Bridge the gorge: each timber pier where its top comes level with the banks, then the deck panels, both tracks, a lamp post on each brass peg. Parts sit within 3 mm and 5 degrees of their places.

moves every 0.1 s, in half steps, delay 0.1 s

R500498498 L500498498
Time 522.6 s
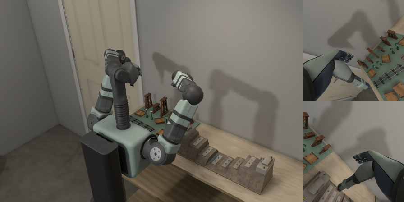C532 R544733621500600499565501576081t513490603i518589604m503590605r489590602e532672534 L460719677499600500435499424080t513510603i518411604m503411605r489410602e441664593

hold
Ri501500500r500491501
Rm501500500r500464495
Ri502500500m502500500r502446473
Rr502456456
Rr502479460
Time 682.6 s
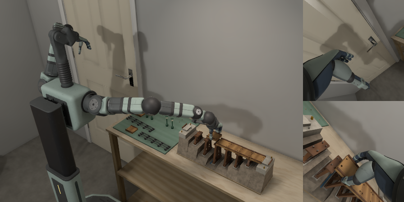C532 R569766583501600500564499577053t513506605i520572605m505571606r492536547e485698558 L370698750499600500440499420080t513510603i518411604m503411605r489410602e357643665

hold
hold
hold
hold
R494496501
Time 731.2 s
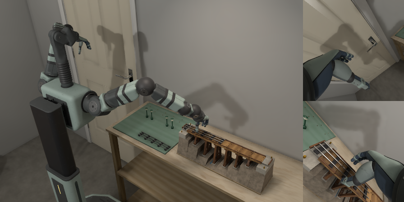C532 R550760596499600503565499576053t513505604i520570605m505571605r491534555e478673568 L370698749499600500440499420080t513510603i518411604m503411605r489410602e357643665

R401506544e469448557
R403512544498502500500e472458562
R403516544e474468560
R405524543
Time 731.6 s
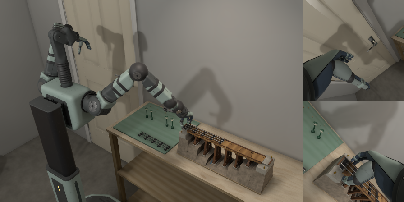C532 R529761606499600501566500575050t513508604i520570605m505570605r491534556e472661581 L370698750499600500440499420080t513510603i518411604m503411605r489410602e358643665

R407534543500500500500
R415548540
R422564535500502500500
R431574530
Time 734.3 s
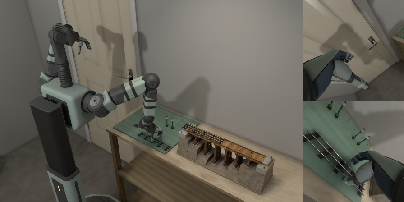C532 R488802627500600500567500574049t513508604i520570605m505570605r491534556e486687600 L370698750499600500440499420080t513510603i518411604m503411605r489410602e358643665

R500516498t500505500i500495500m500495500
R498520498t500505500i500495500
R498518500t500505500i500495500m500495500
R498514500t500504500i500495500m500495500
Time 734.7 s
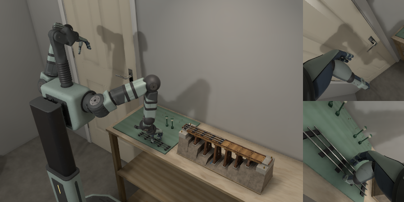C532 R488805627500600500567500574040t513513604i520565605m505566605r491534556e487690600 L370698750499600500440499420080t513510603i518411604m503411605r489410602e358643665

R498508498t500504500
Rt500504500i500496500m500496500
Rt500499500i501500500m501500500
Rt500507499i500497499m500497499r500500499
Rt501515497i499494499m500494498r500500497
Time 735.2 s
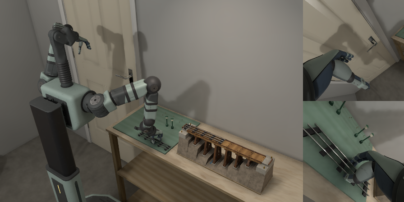C532 R488807627500600500567500574035t513515605i520562605m505562605r491534556e487692601 L370698750499600500440499420080t513510603i518411604m503411605r489410602e358643665

Rt501520495i499491498m499491497
hold
Rt502519495i499489498m500490497r500500498
Rr500500498
R498494500r500500498
R498476500r500500498
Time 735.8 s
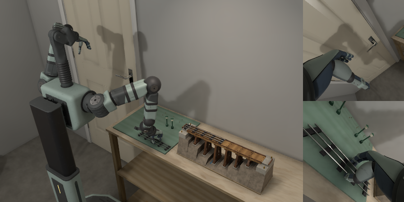C532 R488807627500600500567500574031t513517604i520561605m505561605r491534552e488692601 L370698750499600500440499420080t513510603i518411604m503411605r489410602e358643665

R498452498
R498424498r500501498
R502402498
R515394494
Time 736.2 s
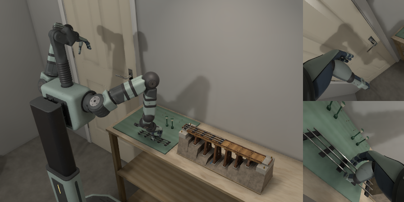C532 R488798627500600500567500574031t513517604i520561605m506561605r491534550e484683600 L370698750499600500440499420080t513510603i518411604m503411605r489410602e358643664

R531396490500498500500r500501498
R541402486
R548402483
R552404483502500500500e433436481
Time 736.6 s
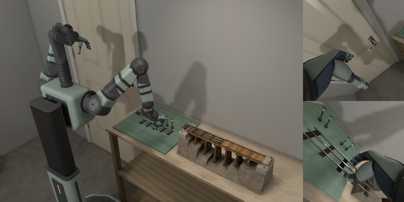C532 R494776625500600500567500574031t513517604i520561605m506561605r491535548e471661595 L370698750499600500440499420080t513510603i518411604m503411605r489410602e358643664

R552402483e434448507
R550404483e438462535
R550404485e447474544
R550404485500498502500e460484534
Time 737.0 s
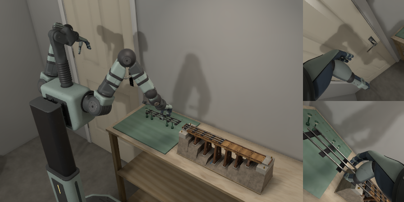C532 R505756621500600501567499574031t513517604i520561605m506561605r491535547e457649596 L370698749499600500440499420080t513510603i518411604m503411605r489410602e358643665

R554406482e476490515
R565422475e503500490
R576446465
R585488458502500502500
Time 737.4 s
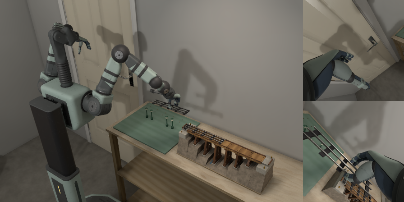C532 R517737618499600501566500575031t513517604i520561605m506561605r491535547e452647599 L370698750499600500440499420080t513510603i518411604m503411605r489410602e358643665

R589524454
R588546452502498500500
R584550452502498500500
R580548451
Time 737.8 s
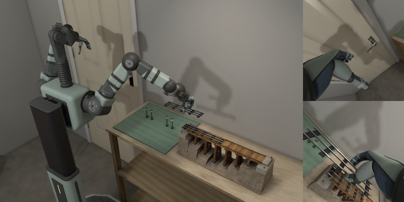C532 R536739608498600502566500576031t513517604i520561605m506561605r491535547e466655589 L370698750499600500440499420080t513510603i518411604m503411605r489410602e358643665

R577544445
R577542441502500500500
R576542437
R570538440
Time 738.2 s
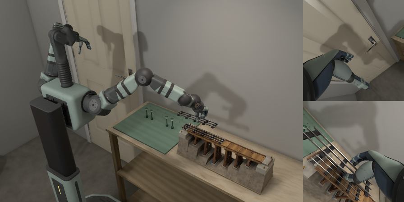C532 R553750597497600502565500576031t513517604i520561605m506561605r491535547e480672578 L370698750499600500440499420080t513510603i518411604m503411605r489410602e358643665

R565532445500498498500
R552524452
R539514460
R526506470502502498500
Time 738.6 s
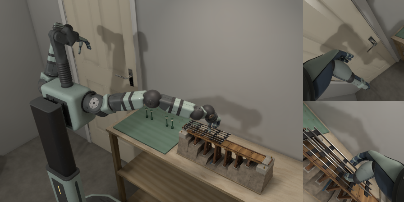C532 R567758586496600502564501577031t513517604i520561605m506561605r491535547e487696566 L371698749499600500440499420080t513510603i518411604m503411605r489410602e357643665

R510500483
hold
hold
hold
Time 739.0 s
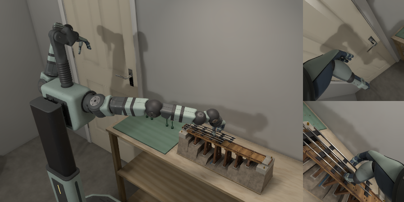C532 R571760581497600503564500577031t513517604i520561605m506561605r491535547e488705564 L370698750499600500440499420080t513510603i518411604m503411605r489410602e357643665

hold
hold
R494496503
R492494503
hold
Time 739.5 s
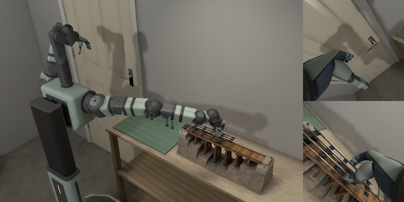C532 R571760582497600503564500577031t513517604i520561605m506561605r491535547e488705564 L370698750499600500440499420080t513510603i518411604m503411605r489410602e358643665

hold
hold
hold
B500496500
B500488500
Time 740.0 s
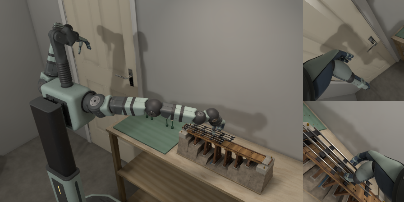C532 R571759582497600503564499577031t513517604i520561605m506561605r491535547e488704564 L370698750499600500440499420080t513510603i518411604m503411605r489410602e358643665

B500477500
B499466500
B499457499
B499450499
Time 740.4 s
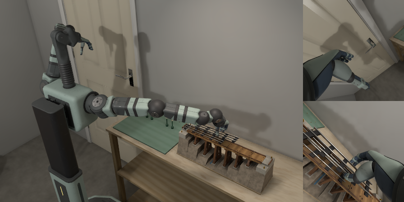C532 R577758578497600503564499577031t513517604i520561605m506561605r491535547e495704559 L376698745499600500440499420080t513510603i518411604m503411605r489410602e364643659

B499447499
B499448500
B500449500
B500454500
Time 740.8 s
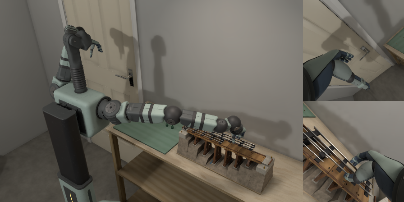C532 R596760563497600503564500577031t513517604i520561605m506561605r491535547e512705545 L395698730499600500440499420080t513510603i518411604m503411605r489410602e382643646

B499461500
B499470500
B500481500
B500492499
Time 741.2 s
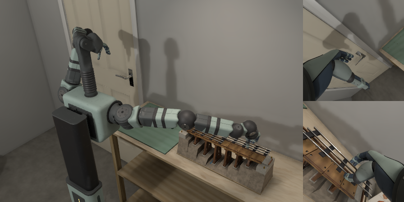C532 R609760552497600503564500577031t513517604i520561605m506561605r491535547e525704535 L409698720499600500440499420080t513510603i518411604m503411605r489410602e395643636

hold
Rt502519495m499491498r500501500
hold
hold
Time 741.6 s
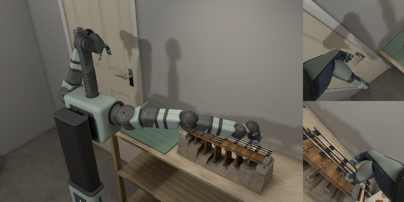C532 R610759552497600503564499577031t513517604i520561605m506561605r491536547e527704534 L409698720499600500440499420080t513510603i518411604m503411605r489410602e396643635

hold
hold
hold
hold
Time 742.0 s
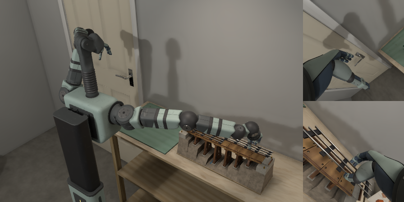C532 R610760551497600503564500576031t513517604i520561605m505561605r491536547e527705533 L410698719499600500440499420080t513510603i518411604m503411605r489410602e397643635

hold
hold
R489506495
R485514492500498500500
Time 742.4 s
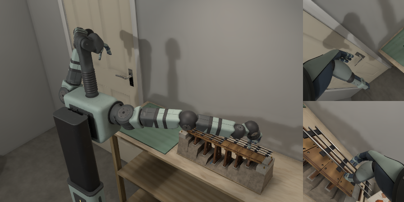C532 R610759552497600503564499577031t513517604i520561605m505561605r491536547e527704534 L410698720499600500440499420080t513510603i518411604m503411605r489410602e397643635

R485516494
R490514497
R494508501
R494504501
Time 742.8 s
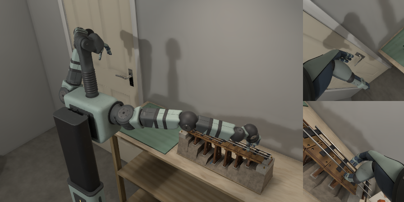C532 R608763550497600503564500577031t513517604i520561605m505561605r491536547e526704533 L410698719499600500440499420080t513510603i518411604m503411605r489410602e397643635

hold
hold
hold
hold
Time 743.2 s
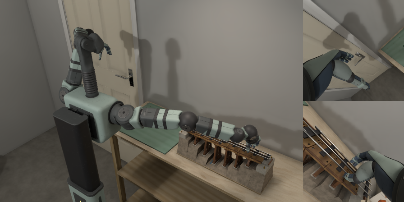C532 R608764550497600503564500577031t513517604i520561605m505561605r491536547e527705533 L410698720499600500440499420080t513510603i518411604m503411605r489410602e397643635

hold
R494496499
hold
hold
R494496499
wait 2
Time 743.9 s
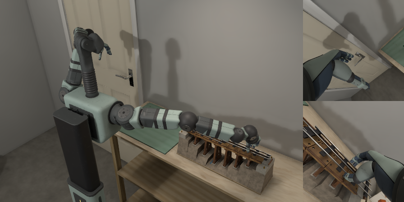C532 R608764550497600503564500577031t513517604i520561605m505561605r491536547e526705532 L410698719499600500440499420080t513510603i518411604m503411605r489410602e397643635

hold
hold
Rt500519496
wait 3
R496498501
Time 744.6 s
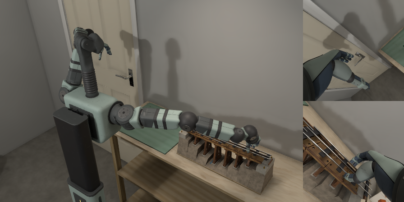C532 R608764550497600503564500577031t512517605i520561605m505561605r491536547e526705532 L410698719499600500440499420080t513510603i518411604m503411605r489410602e397643635

R498502498
R499506494500498502500
R497508494
R495508497t502520495
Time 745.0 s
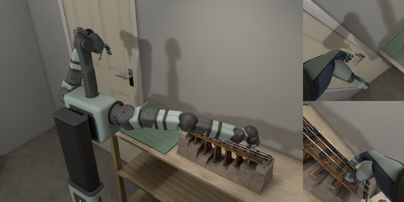C532 R609765550496600503563500578031t512517605i520560605m505561605r491536547e527707532 L410698720499600500440499420080t513510603i518411604m503411605r489410602e397643635

R496508499
R494508499
R494506499
R492504501
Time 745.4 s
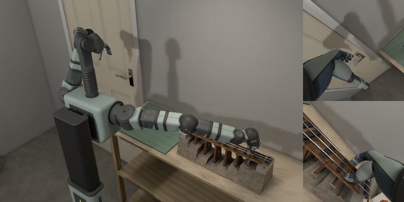C532 R609767549496600503563500578031t512517605i520560605m505561605r491536547e527709532 L410698719499600500440499420080t513510603i518411604m503411605r489410602e397643635

R492500503
R492500503
hold
R494500501
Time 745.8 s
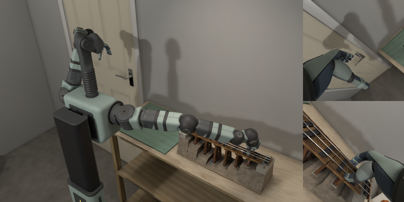C532 R609768550496600503563500578031t512517605i520560605m505561605r491536547e527708532 L410698719499600500440499420080t513510603i518411604m503411605r489410602e397643635

hold
hold
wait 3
R496502501
R496506501
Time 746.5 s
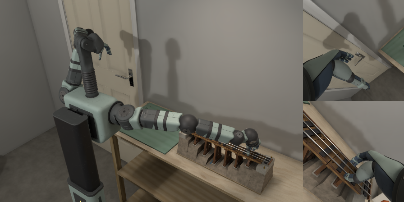C532 R609768550496600503563500578031t512517605i520560605m505561605r491536547e527708532 L410698719499600500440499420080t513510603i518411604m503411605r489410602e397643635

R494510499t503520495
R494510499
R498498500500500500500
R498498498
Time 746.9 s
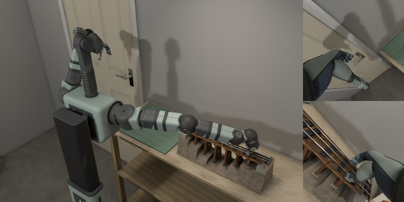C532 R608769550496600504563500578031t512517605i520560605m505561605r491536547e527709533 L409698720499600500440499420080t513510603i518411604m503411605r489410602e397643635

hold
hold
hold
hold
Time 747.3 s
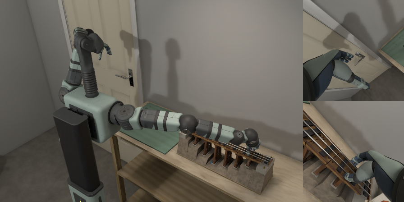C532 R609769550496600503563500578031t513517605i520561605m505561605r491536547e527709533 L410698720499600500440499420080t513510603i518411604m503411605r489410602e397643635

hold
R492500501500504502500
R490500501500506502500
R492500501500504498500
R494504501497502496500
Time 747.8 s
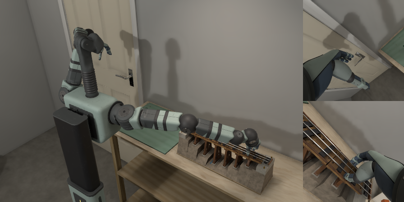C532 R608768550496600504564500577031t513517605i520560605m505561605r491536547e527708532 L410698719499600500440499420080t513510603i518411604m503411605r489410602e397643635

hold
hold
hold
hold
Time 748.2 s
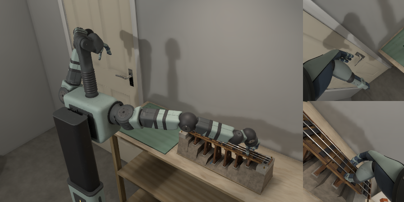C532 R608769550497600502565500576031t512517605i520560605m505561605r491536547e527706533 L410698720499600500440499420080t513510603i518411604m503411605r489410602e397643635

R494502499
hold
hold
R494490499
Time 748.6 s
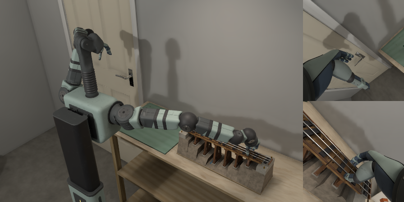C532 R608768550497600502565500576031t512517605i520560605m505561605r491536547e527706533 L410698720499600500440499420080t513510603i518411604m503411605r489410602e397643635

R494478501
R496480503499502496500
R496490501497504494500
R494496501497504496500
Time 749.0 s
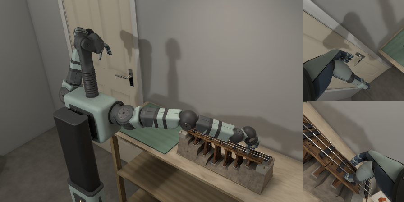C532 R608766550498600502566500575031t513517605i520560605m505561605r491536547e526703533 L410698719499600500440499420080t513510603i518411604m503411605r489410602e397643635

hold
hold
Rt504520495
hold
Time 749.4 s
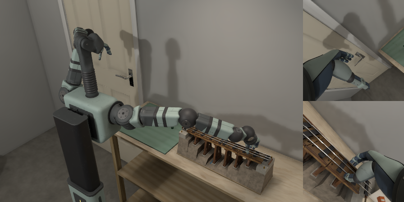C532 R608766550499600501566500575031t512517605i520560605m505561605r491536547e526701534 L410698720499600500440499420080t513510603i518411604m503411605r489410602e397643635

R496496499
hold
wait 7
R498496500502502500500
R500492498505502503500
